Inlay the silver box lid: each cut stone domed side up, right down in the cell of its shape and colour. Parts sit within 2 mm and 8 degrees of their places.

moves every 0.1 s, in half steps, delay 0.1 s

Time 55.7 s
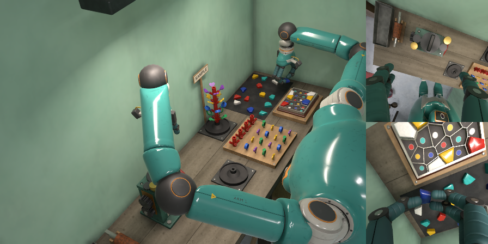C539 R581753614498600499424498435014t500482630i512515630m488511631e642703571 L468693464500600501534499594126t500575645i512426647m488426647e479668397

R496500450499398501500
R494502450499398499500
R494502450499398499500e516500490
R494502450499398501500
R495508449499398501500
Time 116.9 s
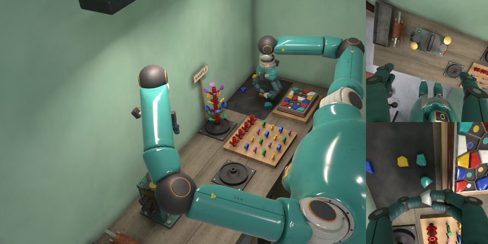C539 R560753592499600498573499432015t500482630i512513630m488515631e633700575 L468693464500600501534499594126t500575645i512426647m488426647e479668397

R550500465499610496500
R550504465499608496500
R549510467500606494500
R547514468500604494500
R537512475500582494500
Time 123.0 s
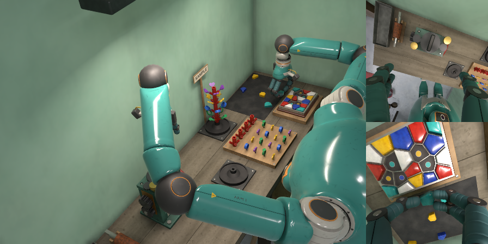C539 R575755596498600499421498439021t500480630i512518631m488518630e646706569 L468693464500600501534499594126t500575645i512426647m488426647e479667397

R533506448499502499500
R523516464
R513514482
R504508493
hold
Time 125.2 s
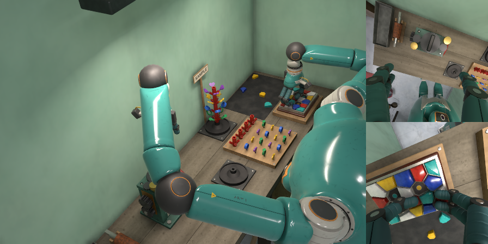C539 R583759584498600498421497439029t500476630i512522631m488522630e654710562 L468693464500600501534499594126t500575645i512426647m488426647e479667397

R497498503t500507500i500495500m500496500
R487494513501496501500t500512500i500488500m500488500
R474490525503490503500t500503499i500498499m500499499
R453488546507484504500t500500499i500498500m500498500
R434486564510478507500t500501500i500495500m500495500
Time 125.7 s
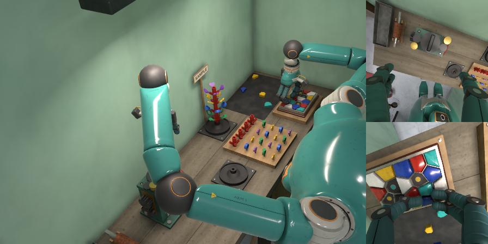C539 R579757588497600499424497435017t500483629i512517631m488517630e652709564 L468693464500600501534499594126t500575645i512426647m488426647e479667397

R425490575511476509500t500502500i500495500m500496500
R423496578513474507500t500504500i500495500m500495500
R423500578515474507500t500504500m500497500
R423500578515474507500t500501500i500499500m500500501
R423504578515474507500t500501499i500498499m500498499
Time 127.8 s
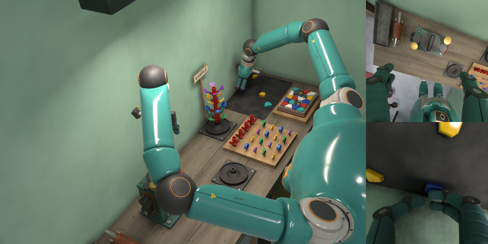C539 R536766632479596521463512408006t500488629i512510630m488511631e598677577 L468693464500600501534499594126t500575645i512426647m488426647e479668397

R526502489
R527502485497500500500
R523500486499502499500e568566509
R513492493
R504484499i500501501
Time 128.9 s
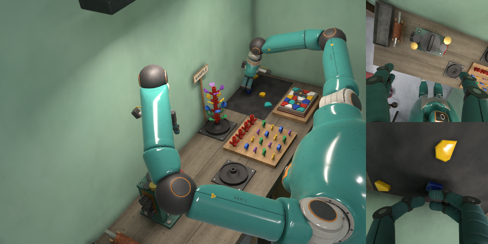C539 R542764629480596520462511408006t500488629i512511631m488511631e615689579 L468693464500600501534499594126t500575645i512426647m488426647e479668397

R500484494482544498500t500487501i500513500m500513500
R503492494475558494500
R503500494473566493500e403420480
R502512493476570490500
R500526492479562490500t500500499
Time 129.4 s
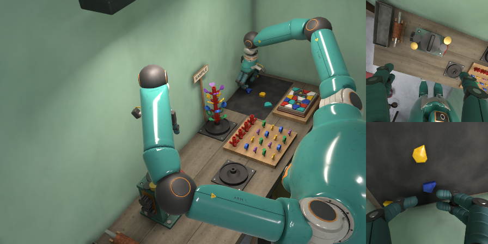C539 R543762627492599507423498437033t500474630i512524631m488524631e601676577 L468693463500600501534499594126t500575645i512426647m488426647e479668397

R497526494485544493500t500500499
R499520496492526494500
R500508497497510497500
R501502499
hold
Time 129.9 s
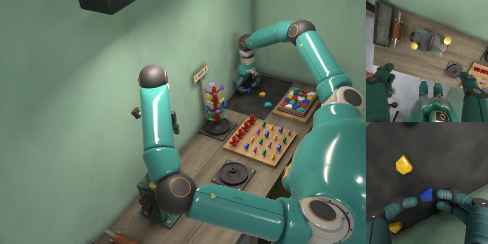C539 R543766626499600499407498462033t500474629i512525631m488525631e587676575 L468693464500600501534499594126t500575645i512426647m488426647e479668397

hold
hold
R499510499t500504500i500495499m500495499
R499518499t500505500
Ri500495500m500495500
R501502501t500503500i500495500m500495500
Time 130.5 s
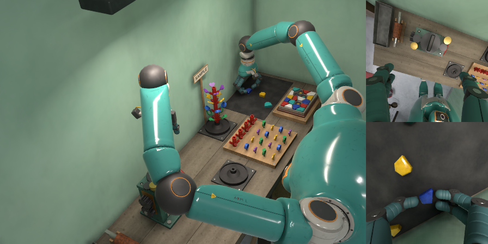C539 R543768626499600499408498462027t500477629i512522631m488522630e586677575 L468693464500600501534499594126t500575645i512426647m488426647e479668397

Rt500502500i500495500m500495500
Rt500502500i500495500m500495500
Rt500498500i500499500m500495500
Rt500500499i500499499m500500499
R500498500500496500500t500503498i500498498m500499498
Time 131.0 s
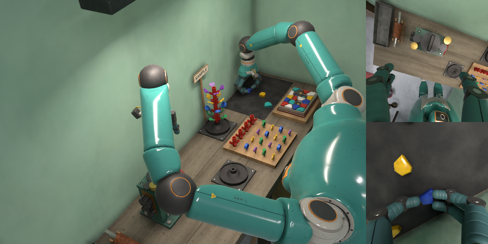C539 R543768626498600499408498462020t500479630i512517631m488516631e586677575 L468693464500600501534499594126t500575645i512426647m488426647e479668397

R507486496500484500500m500500499
R517470489500466500500t500505498i500497499m500498499
R531458481499442501500i500496499e595506514
R539450477499420501500t500505498m500497499e628544520
R546448475500406500500t500506498i500495498m500496499e628576517
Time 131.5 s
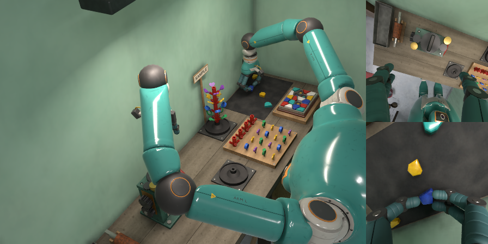C539 R547763624498600498420497439020t500480629i512517630m488516630e597676577 L468693464500600501534499594126t500575645i512426647m488426647e479668397

R548452472501400499500e605582507
R551468472501398499500i500494498e583572497
R551488472501396499500e568554490
R553498471500398497500
R551500470499396499500
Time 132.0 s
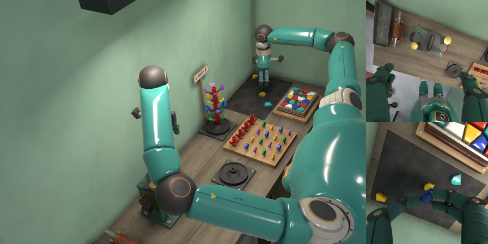C539 R559753616498600499501499400020t500480630i512517631m488516631e624695578 L468693464500600501534499594126t500575645i512426647m488426647e479668397

R550502471500396500500
R550502471500396500500
R551500470500396500500
R551500470500398500500
R550502471500398497500
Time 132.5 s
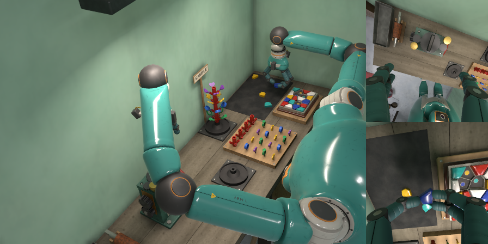C539 R573753608498600499583501445019t500480630i512517631m488516631e639705572 L468693464500600501534499594126t500575645i512426647m488426647e479668397

R550506471500396497500
R549510470500396500500e549492467
R547512471500400500500e551484464
R539510477499422499500e533500474
R526508486499446499500e521510482
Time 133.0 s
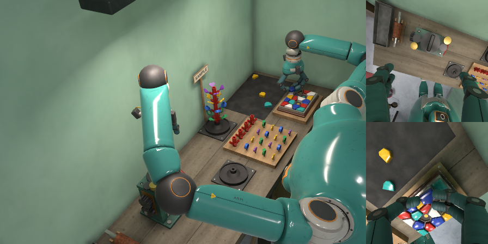C539 R587755600498600499593502536019t500480630i512517631m488516631e652707564 L468693464500600501534499594126t500575645i512426647m488426647e479667397

R513506493497470500500e514506489
hold
R501504499500500500500
hold
hold
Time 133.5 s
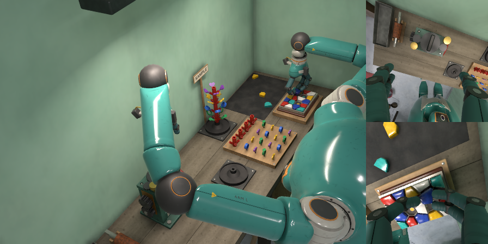C539 R590757598498600498581502559019t500480630i512517631m488516631e655708561 L468693464500600501534499594126t500575645i512426647m488426647e479667397

R500506500
R501514499501502499500
R501514499
R500508500
hold
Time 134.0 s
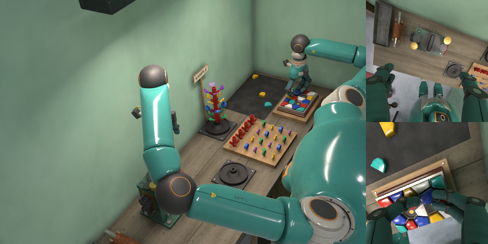C539 R590759598499600499582501558019t500480630i512517631m488516631e655708561 L468693464500600501534499594126t500575645i512426647m488426647e479667397

hold
R500502500t500505497i500495498
Rt500502499i500498499m500499500
Rt500499500i500501500m500501500
R500500500t500498500i500502500m500502500
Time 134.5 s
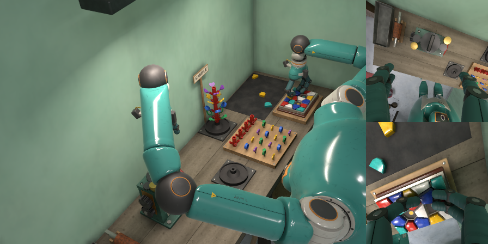C539 R590759598499600499582501558020t500480630i512517631m488516631e655708561 L468693464500600501534499594126t500575645i512426647m488426647e479667397

Rt500496500i500504500m500504500
Rt500495500i500505500m500505500
hold
Rt500496501
R497498500t500495501i500503500m500504500
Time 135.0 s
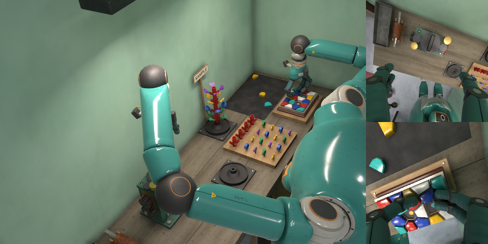C539 R590759598499600499582501558029t500475629i512522631m488521631e655708561 L468693464500600501534499594126t500575645i512426647m488426647e479667397

R487490498t500492501i500506500m500506500
R473484498500502500500t500494500
R452486496500504500500t500500499
R434492495500506500500i500501499
R425504495500506500500t500503500
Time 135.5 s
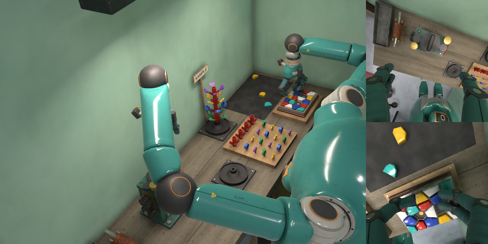C539 R583756597499600499583501556041t500469630i512527631m488527631e652707564 L468693464500600501534499594126t500575645i512426647m488426647e479667397

R422518495500508500500
R422534495499508501500t500501500
R428544495499506501500
R446540496500504500500
R465528498501504501500
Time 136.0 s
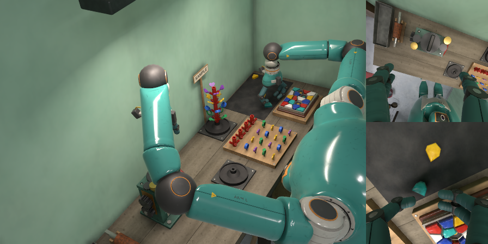C539 R563764596500600498586501550038t500471630i512527630m488527631e636701574 L468693464500600500534499594126t500575645i512426647m488426647e479667397

R484514498
R496504499
hold
hold
R500510500t500504500i500496500m500495500
R500518500t500505500i500495500
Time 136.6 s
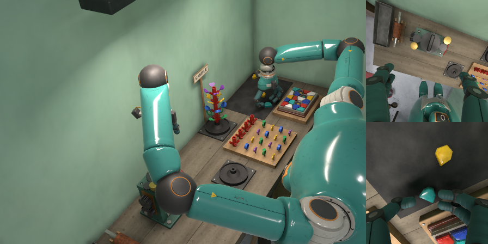C539 R559766595499600499587502549038t500472629i512527630m488527631e632699576 L468693464500600501534499594126t500575645i512426647m488426647e479667397

R500512500m500495500
Rt500503500i500495500m500495500
Rt500502500i500495500m500495500
Rt500502500i500495500m500495500
Rt500498500i500500501m500495500
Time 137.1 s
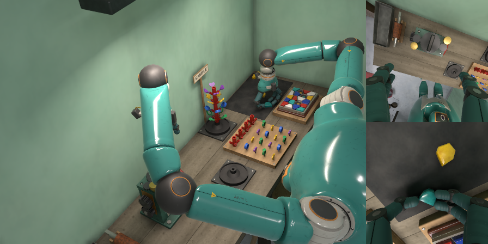C539 R559769595499600499587502549026t500477630i512521630m488520631e631700576 L468693464500600501534499594126t500575645i512426647m488426647e479667397

Rt500500499i500499499m500499499
R500498500t500503498i500498499m500498498
R500486500t500504498
R503470500500502500500t500503499
R520454497500510500500t500503499i500498499
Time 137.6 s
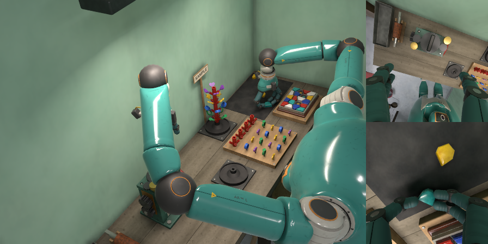C539 R559767595499600499587502549026t500476629i512519631m488518631e632700576 L468693464500600501534499594126t500575645i512426647m488426647e479667397

R542444498500522500500
R578446497500542500500t500505499i500496499m500496499
R606456494499560499500t500505498i500496498e584528452
R619476493499566499500t500506498i500495498m500495499e586524442
R616496493499564499500m500495498e583502436
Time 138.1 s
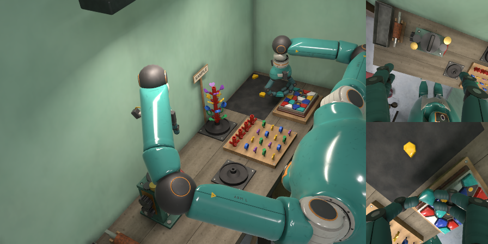C539 R575755595498600499598502521025t500477630i512520631m488519631e646705569 L468693464500600501534499594126t500575645i512426647m488426647e479667397

R591512496499550499500e564494446
R557514498501534499500e542496462
R528514498501516499500e520500480
Re507498493
R500502500499500499500
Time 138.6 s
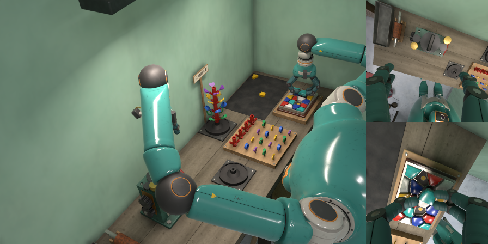C539 R595756593498600499598502482025t500477630i512519631m488518631e661706556 L468693464500600501534499594126t500575645i512426647m488426647e479667397

hold
hold
R500508500
R500514500500498503500
R500512500
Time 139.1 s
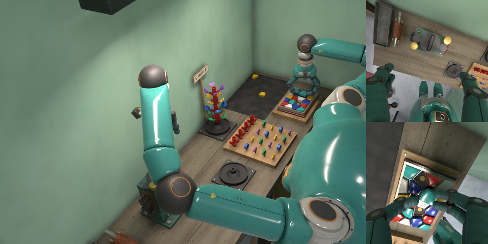C539 R596757593499600499598501482025t500477630i512519631m488518631e660706556 L468693464500600501534499594126t500575645i512426647m488426647e479667397

hold
R500502500
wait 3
Rt500503499i500497499m500498499
R500502500t500499500i500499500m500499500
Rt500498500i500502500m500502500
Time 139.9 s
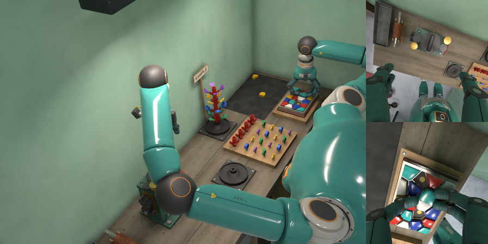C539 R595759594498600499598502482025t500476630i512519631m488518631e661707556 L468693464500600501534499594126t500575645i512426647m488426647e479667397

R500500500t500497500i500503500m500503500
R500498500t500496500i500505500m500505500
Ri500505500m500507500
Rt500499500
Rm500503500
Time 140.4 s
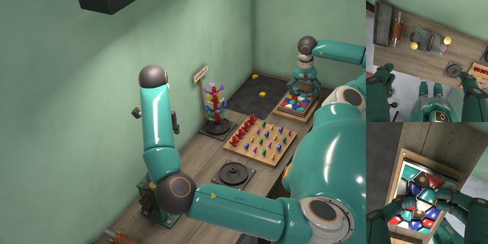C539 R596759594498600499598502482035t500472630i512524631m488524631e661707556 L468693464500600501534499594126t500575645i512426647m488426647e479667397

R499498501t500508500i500495500m500495500
R488488514503500503500t500515500i500488500m500487500
R474474534507500507500i500488500
R455458560515494513500t500509499i500494499m500494499
R438450583524484516500i500495499m500495499
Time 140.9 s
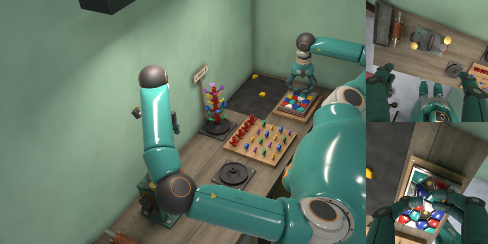C539 R592755599494600502598506483012t500486630i512515631m488515631e659706558 L468693464500600501534499594126t500575645i512426647m488426647e479667397

R428458592527470516500t500495499i500498499m500497499
R425470595531458515500t500498500i500497500m500497500
R425488595534452512500t500499500i500499500m500499500
R425506598537452509500t500503498i500498499m500499499
R425530598540452506500t500501500i500499500m500499500
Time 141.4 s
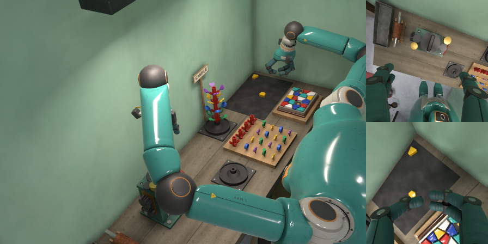C539 R571747624476594523596520520009t500485629i512512630m488511630e647705567 L468693464500600501534499594126t500575645i512426647m488426647e479667397

R426550597541454505500t500502499i500498499m500498499
R428560595541456502500t500500501i500500501m500500501
R431564590541460499500t500502500i500499500m500499500
R447552569534468500500t500500501i500500501m500500501
R467536543523480500500t500501500m500501500
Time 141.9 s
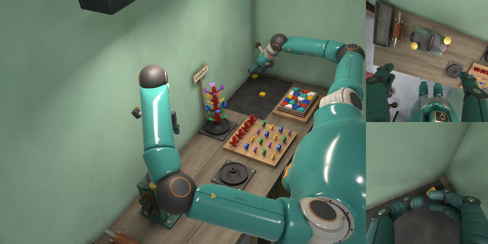C539 R551760650460581543580507560006t500487629i512510630m488510630e633706575 L468693464500600501534499594126t500575645i512426647m488426647e479667397

R484520521511490500500
hold
hold
hold
hold
R501502499
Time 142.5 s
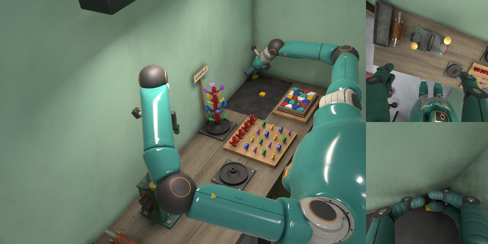C539 R548763654457578546575503566006t500488629i512511631m488511630e628708577 L468693464500600501534499594126t500575645i512426647m488426647e479667397

hold
hold
hold
R500510500
R500518497
hold
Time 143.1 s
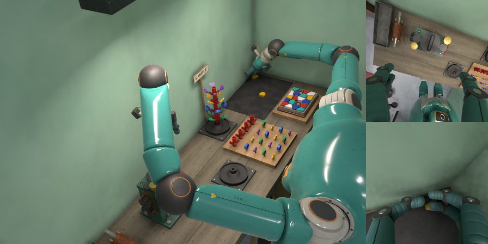C539 R548764654457578546575503566006t500488629i512511631m488511630e629708577 L468693464500600501534499594126t500575645i512426647m488426647e479667397

R501504499
R504504496m500500501
R509502492
R513504485
R516504482m500501502
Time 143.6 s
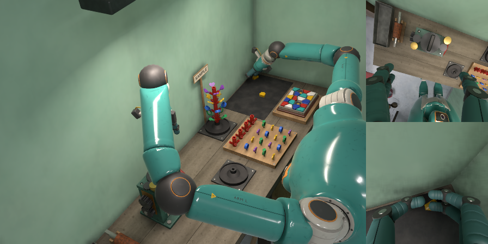C539 R549765653457578546575503566005t500488629i512511631m488510630e630709576 L468693464500600501534499594126t500575645i512426647m488426647e479668397

R519504479
R519502479
R513494487
R504486496m500502501
R500486500m500501500
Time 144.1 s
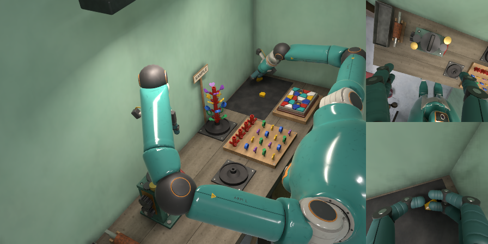C539 R553765648457578546576503565006t500488629i512511631m488511631e636709574 L468693464500600501534499594126t500575645i512426647m488426647e479668397

hold
hold
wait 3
R499500501
hold
hold
